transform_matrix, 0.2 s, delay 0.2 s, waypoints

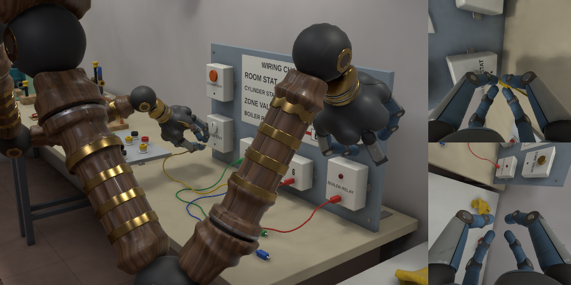R 564 -525 346, 72 23 -66, 66 -53 53, 38, tips 0 -29 179, 29 0 179, 0 28 179, -29 0 179. L 734 301 102, 76 7 -64, -39 -75 -54, 16, tips 0 20 179, 18 0 177, 0 -16 177, -22 -1 179. Base. Camera -176 -1100 632, 54 78 -30, 82 -57 -1
right matrix: 0.226 0.660 0.717 0.564 0.813 -0.532 0.234 -0.525 0.536 0.530 -0.657 0.346; gripper: 0.038; thumb: 0.000 -0.029 0.179; index: 0.029 0.000 0.179; middle: 0.000 0.028 0.179; ring: -0.029 0.000 0.179
left matrix: 0.517 -0.390 0.762 0.734 -0.661 -0.747 0.066 0.301 0.544 -0.538 -0.644 0.102; gripper: 0.016; thumb: 0.000 0.020 0.179; index: 0.018 0.000 0.177; middle: 0.000 -0.016 0.177; ring: -0.022 -0.001 0.179
base: 0.000 0.000 0.000

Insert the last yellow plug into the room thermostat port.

right matrix: 0.225 0.660 0.717 0.564 0.813 -0.532 0.235 -0.525 0.536 0.530 -0.657 0.346; index: 0.029 0.000 0.178
left matrix: 0.514 -0.389 0.765 0.741 -0.662 -0.746 0.065 0.298 0.545 -0.540 -0.641 0.102; gripper: 0.013; thumb: 0.000 0.017 0.178; index: 0.017 0.000 0.177; ring: -0.018 0.002 0.177
